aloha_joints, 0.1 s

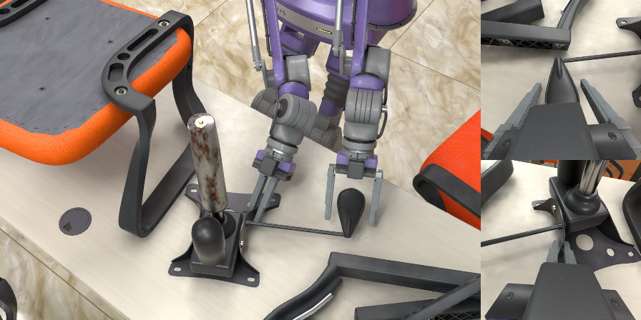R joints -41 58 124 -41 48 51, 608 271 19, 74 7 -67, 10 -99 1, 9. L joints 25 31 142 3 48 1, 500 442 32, 51 25 -82, 45 -89 0, 80. Torso joints 282. Camera 1169 775 1185, -45 -42 -79, -62 78 -7
[0.445, 0.549, 2.476, 0.051, 0.834, 0.019, 1.00, -0.721, 1.011, 2.169, -0.718, 0.843, 0.894, 0.12, 0.282]

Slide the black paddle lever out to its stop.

[0.445, 0.550, 2.476, 0.051, 0.835, 0.019, 0.50, -0.718, 1.001, 2.179, -0.699, 0.822, 0.865, 0.07, 0.282]
